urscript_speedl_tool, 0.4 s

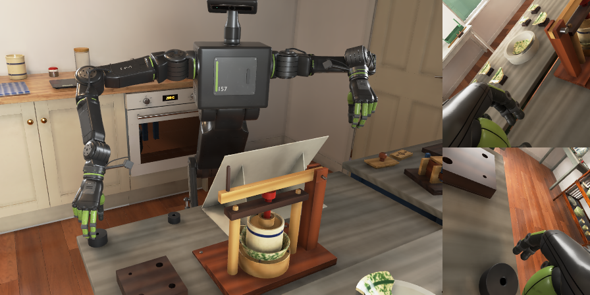R -359 664 994, -1 100 0, -3 0 -100, 80, tips 15 -1 124, 24 94 125, 6 94 125, -10 40 66, -21 39 59. L 447 383 1209, -1 100 0, -5 0 100, 32, tips 15 -24 124, 24 -70 125, 7 -71 125, -10 -40 66, -21 -39 59. Base. Camera 1483, 1 37 93, 100 -3 0

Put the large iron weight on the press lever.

speedl(in_tool([0.007, 0.001, 0.074, 0.00, 0.01, 0.00]), a=5) # right
rq_move(44) # right
set_thumb([0.000, 0.000, 0.000]) # right
set_index([0.000, 0.000, 0.000]) # right
set_middle([0.000, 0.000, 0.000]) # right
set_ring([0.000, 0.000, 0.000]) # right
set_little([0.000, 0.000, 0.000]) # right
speedl(in_tool([0.000, -0.001, 0.000, 0.00, 0.00, 0.00]), a=5) # left
rq_move(169) # left
set_thumb([0.000, 0.000, 0.000]) # left
set_index([0.000, 0.000, 0.000]) # left
set_middle([0.000, 0.000, 0.000]) # left
set_ring([0.000, 0.000, 0.000]) # left
set_little([0.000, 0.000, 0.000]) # left
set_base([0.000, 0.000, 0.000])
